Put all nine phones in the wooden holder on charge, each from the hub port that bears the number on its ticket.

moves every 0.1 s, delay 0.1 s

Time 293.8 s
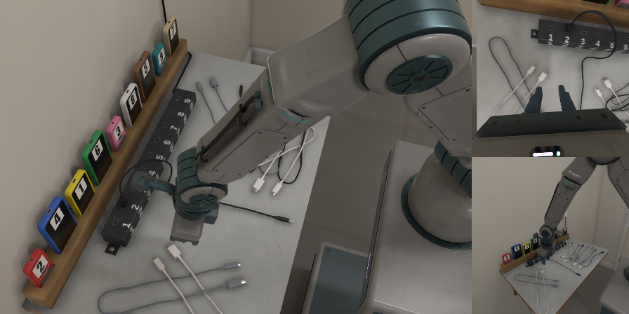C554 R476698355482597516512486598032e539570339

R514503490499496484500
R513503489499496484500
R513502489499496484500
R513502490499496484503
R513502491499496484500
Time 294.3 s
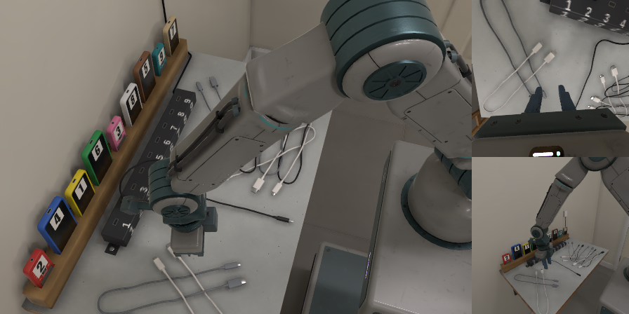C554 R483699349511598514500486599032e534573340

R512502491499496484496
R512501491499497484500
R513501492499496485500
R513501492499496485500
R513501491499496484500
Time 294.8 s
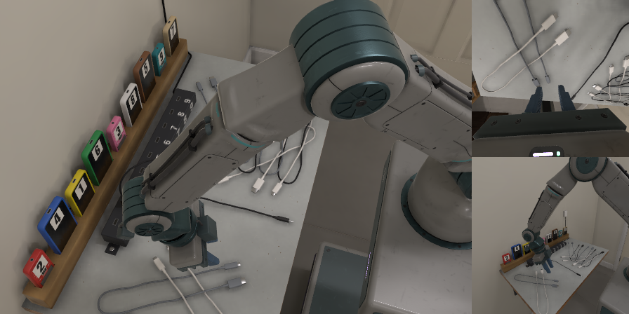C554 R490700344538591514489489599032e527580339

R512501491499496484500
R512501491499496484500
R512502492499497485500
R512503493499497486500
R510508494499497489500
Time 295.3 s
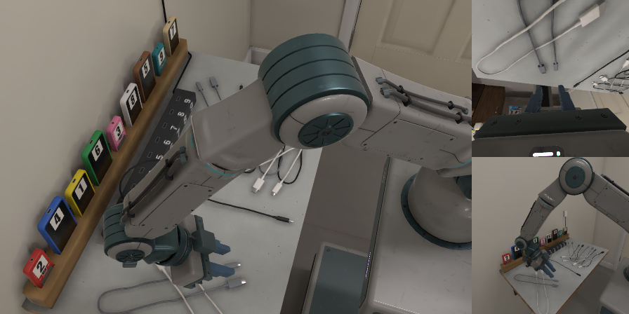C554 R497701339562577516480496598032e520589338

R507513495499498492500
R503513497
R501511499500500498500
R501506500
hold
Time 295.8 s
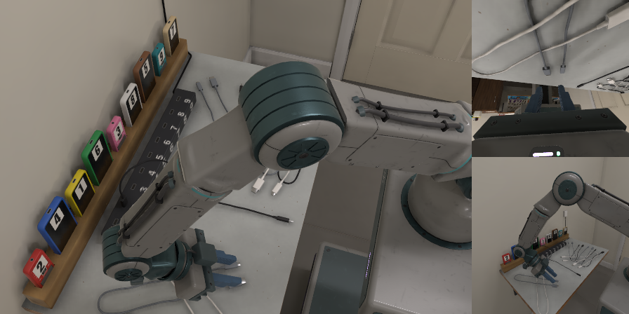C554 R499707338569570517477499597032e515597336

hold
R501509498500498500496
R502519496500497500494
R502522496
R501518498500498501500
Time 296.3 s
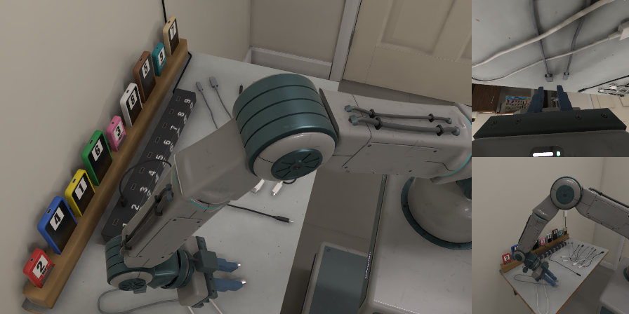C554 R500712336569570519475499597026e513600335

R500511500
hold
hold
hold
hold
R501501499500500500497
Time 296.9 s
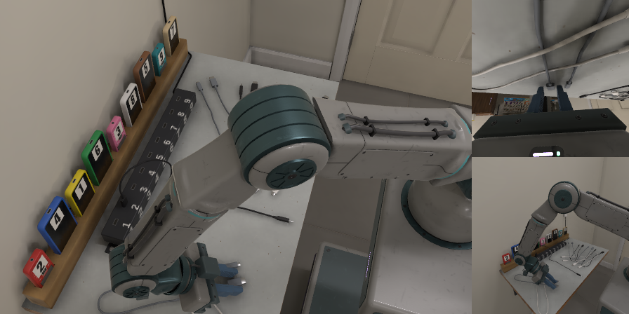C554 R500716336568571520473499596026e512604334

R501501499500500500494
hold
hold
hold
hold
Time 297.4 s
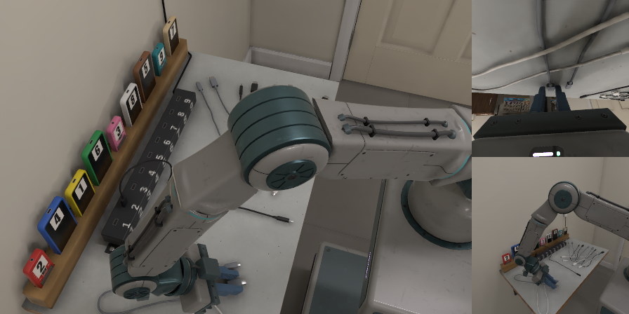C554 R500716336568571520473499596020e512604334

hold
R500501500500500500495
R500501500500500500480
hold
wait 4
R500501500500500500515
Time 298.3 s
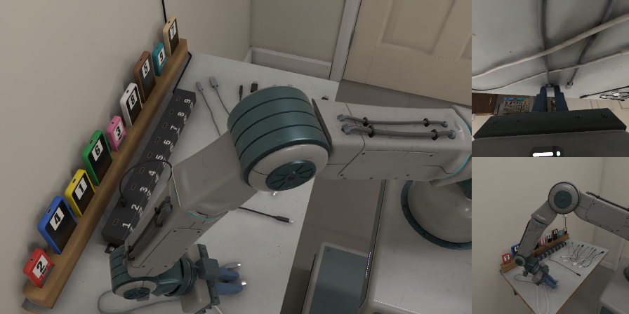C554 R500716336568571520473499596015e512604334

R500501500500500500504
R500500500
R498499500
R498499499
hold
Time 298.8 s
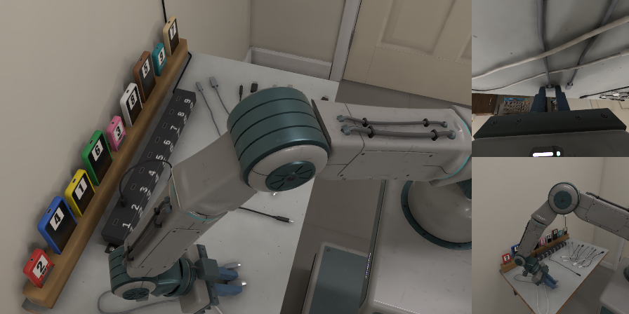C554 R499716336568571520473499596019e512604334

hold
R500499500500500500481
hold
hold
hold
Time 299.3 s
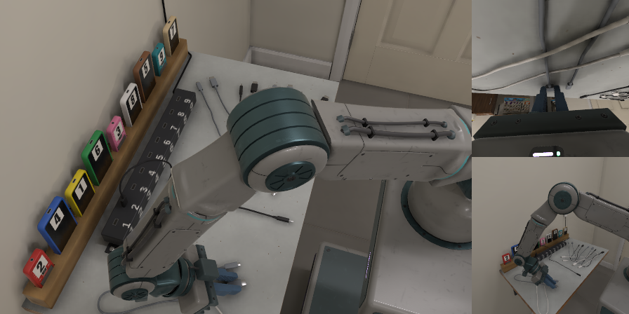C554 R499716336568571520473499596015e512604334

hold
hold
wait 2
R497493502
R494485503500501501500
R491479505499501503500
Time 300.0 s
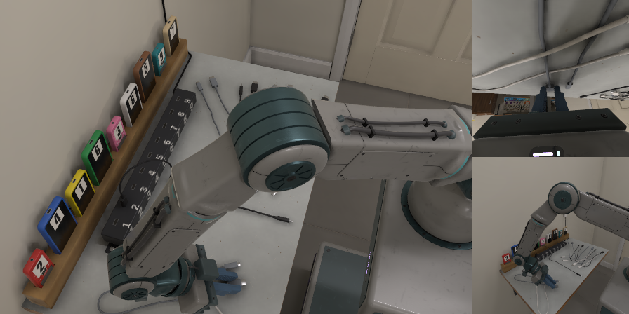C554 R499715336568570520473499596015e512604334

R489478506500502506500
R487484509500503510500
R486491510500503513500
R486495511500504515500
R485495511501504516500
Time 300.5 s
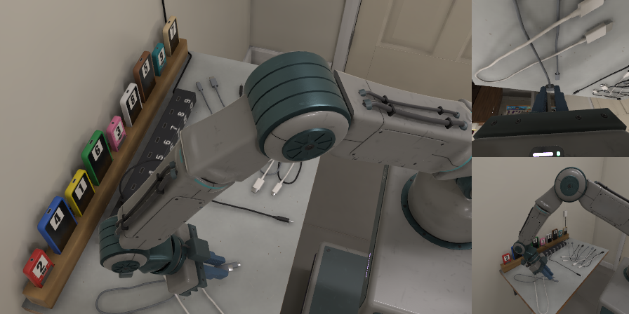C554 R493706340558580517478496597015e517594338

R485495512501504516500
R485495511500504515500
R485495512500505515500
R484495512500504515500
R484494511500504516500
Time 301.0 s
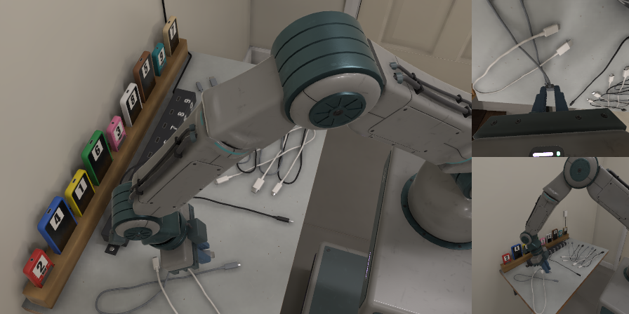C554 R485704346534593514488490599015e524584341

R485493512500504516500
R485493512501504515500
R485493512501505515500
R484493511500505515500
R484494511500504516500
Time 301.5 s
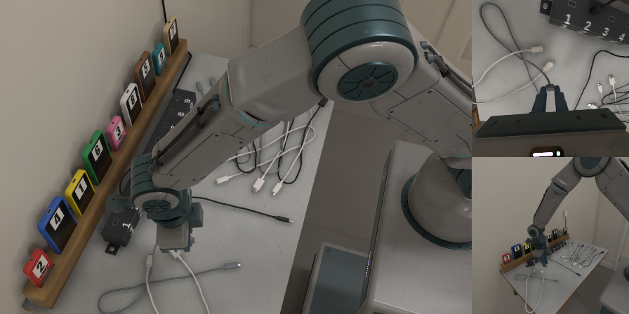C554 R476700352507599513500487599015e530576343

R482496510500504516500
R480497508500504515500
R478498507501504515500
R478499507501504516500
R478499507500504516500
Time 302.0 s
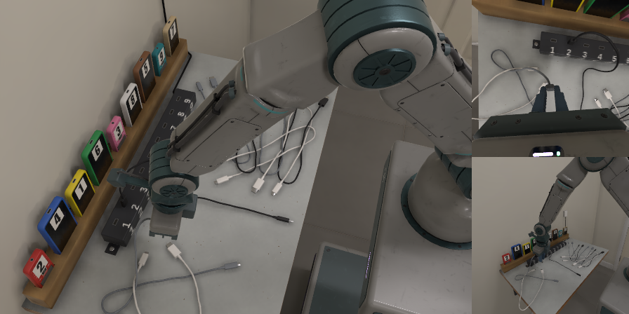C554 R466698358480597514511488599015e533573343

R478499507500504515500
R478499508501504515500
R478499507501504516500
R478498508500504516500
R479498508500505516500
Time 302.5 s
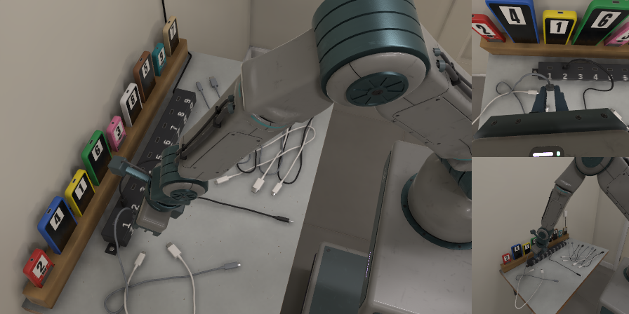C554 R454698361454587517522492597015e532576339

R480500507500504515500
R480502505500504513500
R483508505500503510500
R487513503501501506500
R493513502501501503500
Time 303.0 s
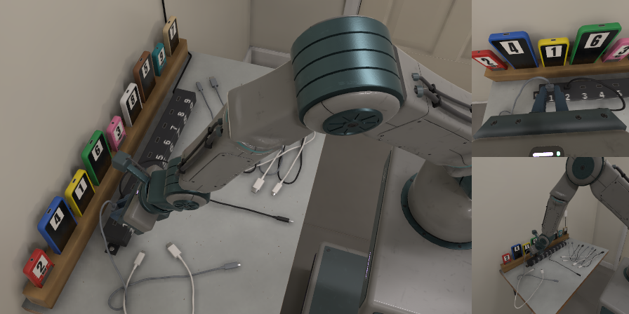C554 R443699365435573521530499595015e526583335

R496510501
R498506500
hold
R501500500
hold
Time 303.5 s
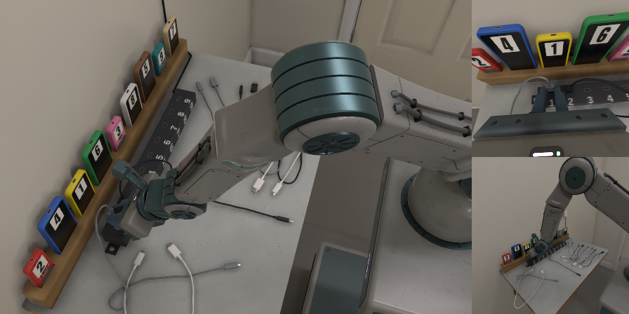C554 R441704365433571523531499595015e522588334

hold
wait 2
R500501500
R500502500
R500503500
R500503501
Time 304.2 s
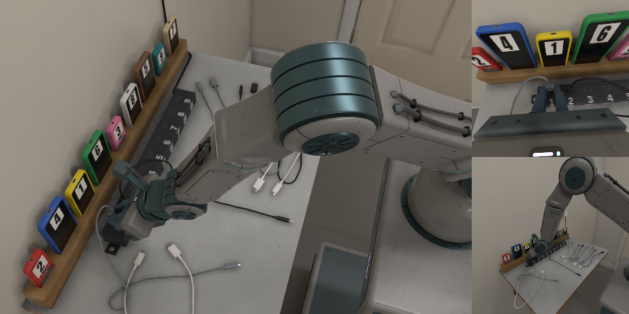C554 R441704365434571523531499595015e522588334

R500502501
R500502500
hold
R500502499
hold
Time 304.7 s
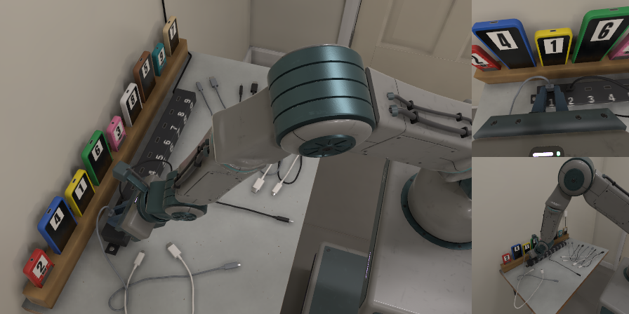C554 R441705365434571523531499595015e521589334

R500502500
R500503500
R500504500
R500505500
R500506500
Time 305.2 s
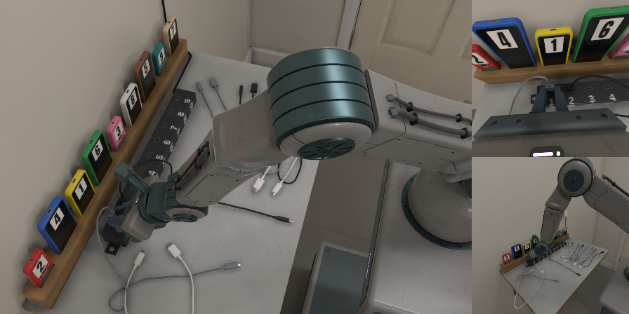C554 R441706365433571523531499595015e521589333

hold
R499501500500500500500
R500501500499500499500
hold
hold
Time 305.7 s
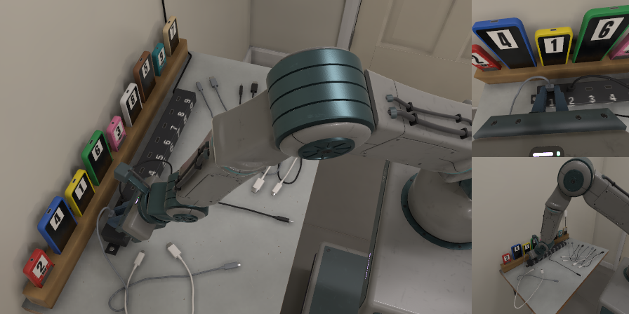C554 R441706365433571522531499595015e521589334

hold
hold
R500500500500500499500
R501498500499500498500
R501498500499499495500
R501499501498499493500
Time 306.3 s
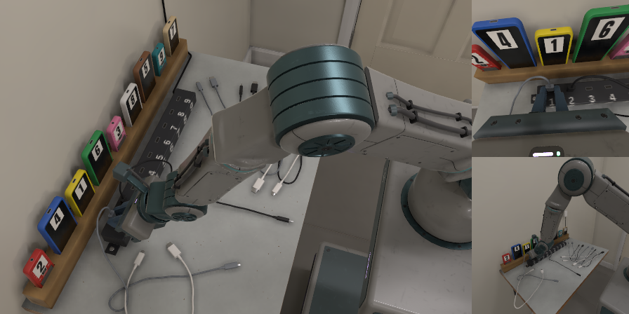C554 R441706365434572522531499595015e521588335

R500500501498500494500
R500499501499500495500
R501499501499500496500
R501500500499500497500
hold
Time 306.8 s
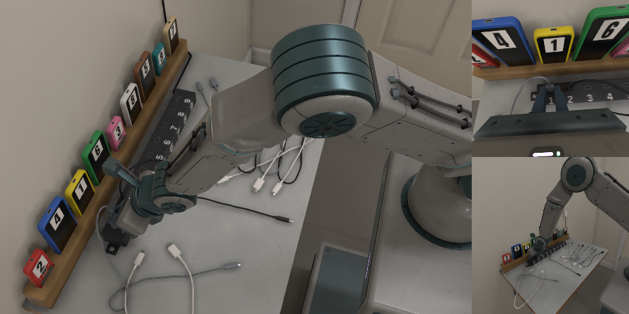C554 R441705365441579520530499595015e522586339

hold
R500500500
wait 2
R500501500
R500502500
R500503500
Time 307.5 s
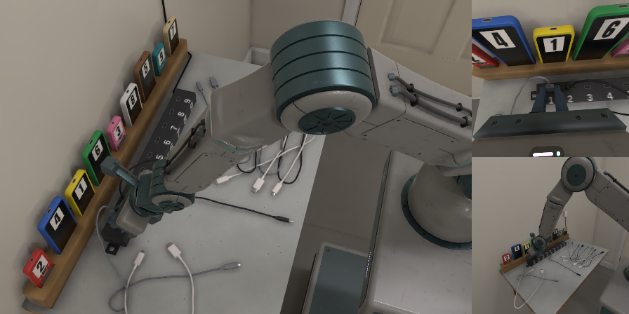C554 R441705365443580519530499595015e522586339

R500503500
R500504500
hold
R500504501
hold
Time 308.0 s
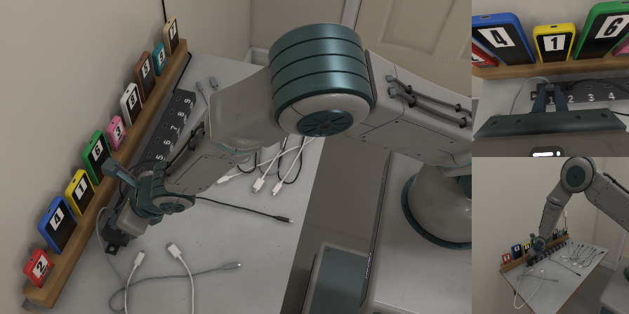C554 R441706365442579519530499595015e521587339

R500505501
hold
R500506501
hold
R500507500
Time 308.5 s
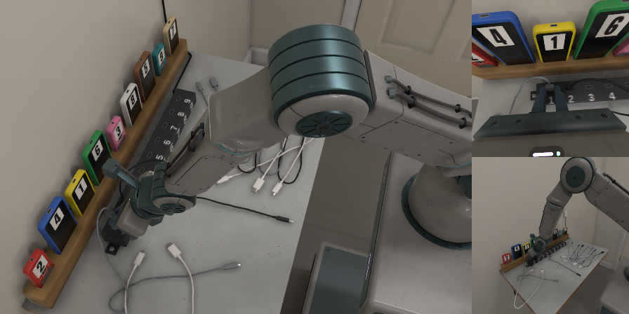C554 R441707365442579519530499595015e521587339

R500508500
R499500500500500500500
R500498501500500499500
hold
hold
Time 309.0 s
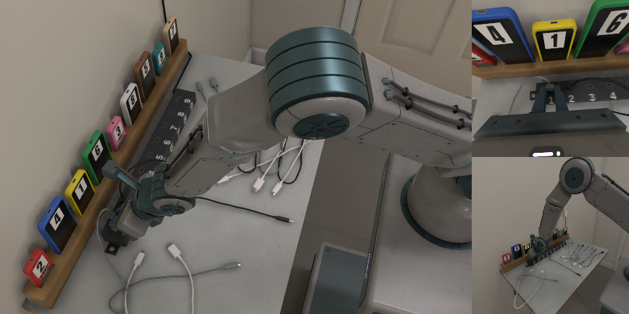C554 R441708365443580519530498595015e521587339

hold
hold
R500499501
hold
R500500501
R500501501
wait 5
R499502501
R499504501
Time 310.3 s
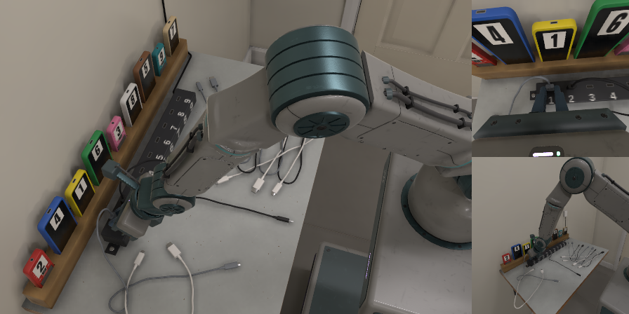C554 R441708365442579519530499595015e521588339

R499505501
hold
R499506501
hold
hold
hold
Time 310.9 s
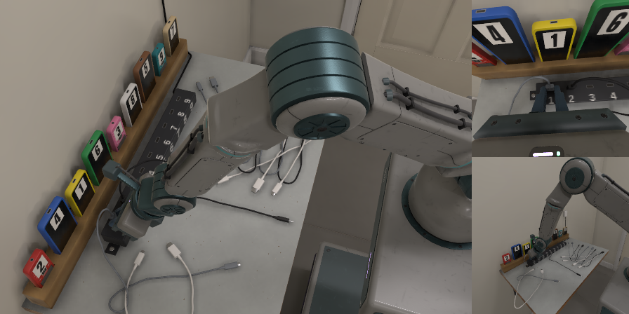C554 R441708365442579519530499595015e520588339

hold
R500504501
R500502501500500499514
R500502501500500499511
hold
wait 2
